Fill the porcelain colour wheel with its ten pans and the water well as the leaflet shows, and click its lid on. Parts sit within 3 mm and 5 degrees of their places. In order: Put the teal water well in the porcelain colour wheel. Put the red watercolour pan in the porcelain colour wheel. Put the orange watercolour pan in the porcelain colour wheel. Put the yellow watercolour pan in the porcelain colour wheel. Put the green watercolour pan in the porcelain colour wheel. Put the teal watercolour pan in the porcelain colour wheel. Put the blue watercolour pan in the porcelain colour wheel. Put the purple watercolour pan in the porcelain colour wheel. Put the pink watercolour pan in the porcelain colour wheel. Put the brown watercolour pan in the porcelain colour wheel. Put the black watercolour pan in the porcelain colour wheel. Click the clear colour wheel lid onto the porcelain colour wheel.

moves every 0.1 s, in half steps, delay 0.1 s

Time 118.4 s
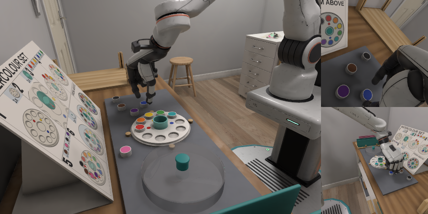C526 R481572423499600500433499574024t521535676i521599678m509562605r486557594l470555584e592464440

R502512500t500503500i500494500
R502504500t500503500i500494500
Rt500503500i500494500
Rt500504500i501494500
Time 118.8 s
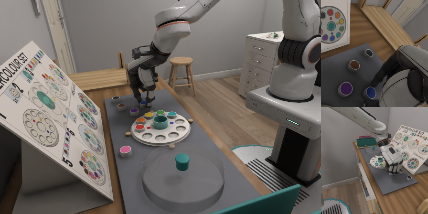C526 R481576422499600500433499574014t521540676i522590678m509562605r486557594l470555584e591465439

Rt500500501i500498499
Rt500503499i501495498m500500499
Rt501507498i501492498m500500496r500501497l501501497
R504496500t501511497i501491498m500499495r500500496l501501496
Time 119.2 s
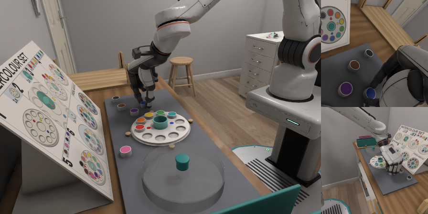C526 R481576422499600500433499574012t521540677i522586678m509562605r486557594l470555584e591465439

R509482495500496500500m500500495r500500496
R517466486500488500500t501511497i502490497m500500495r500500496l501501496
R538454464500476500500m500500496r500501496
R558452439500462500500m500500496r500501496l500501497
